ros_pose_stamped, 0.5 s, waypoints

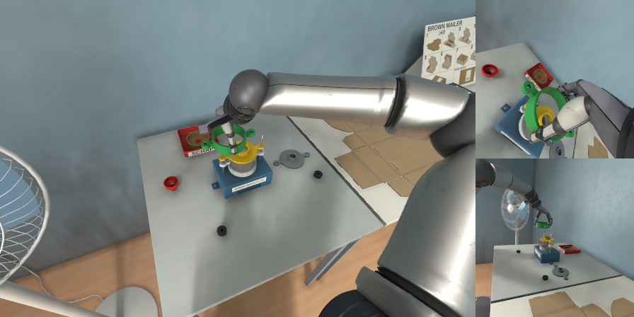R 513 -163 208, 0 0 -100, 100 -1 0, 81, tips 13 -10 103, 18 84 105, 3 84 106, -10 82 102. Base. Head -22 48. Camera 124 -32 581, 62 -26 -74, -38 -92 0
pose: {position: {x: 0.5132, y: -0.1626, z: 0.2081}, orientation: {x: -0.712, y: -0.702, z: -0.001, w: 0.001}}
gripper: {position: 0.0806}
thumb: {thumb_x: 0.0127, thumb_y: -0.0095, thumb_z: 0.1033}
index: {index_x: 0.0177, index_y: 0.0837, index_z: 0.1053}
middle: {middle_x: 0.0032, middle_y: 0.0844, middle_z: 0.1056}
ring: {ring_x: -0.0104, ring_y: 0.0817, ring_z: 0.1025}
base: {forward: 0.0000, left: 0.0000, turn_left: 0.000}
head: {pan: -0.390, tilt: 0.832}

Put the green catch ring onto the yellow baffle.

pose: {position: {x: 0.5291, y: -0.2067, z: 0.1872}, orientation: {x: -0.710, y: -0.705, z: 0.003, w: -0.001}}
gripper: {position: 0.0662}
thumb: {thumb_x: 0.0107, thumb_y: 0.0115, thumb_z: 0.1063}
index: {index_x: 0.0177, index_y: 0.0711, index_z: 0.1072}
middle: {middle_x: 0.0034, middle_y: 0.0777, middle_z: 0.1061}
ring: {ring_x: -0.0102, ring_y: 0.0775, ring_z: 0.1030}
base: {forward: -0.0002, left: 0.0000, turn_left: 0.000}
head: {pan: -0.388, tilt: 0.832}
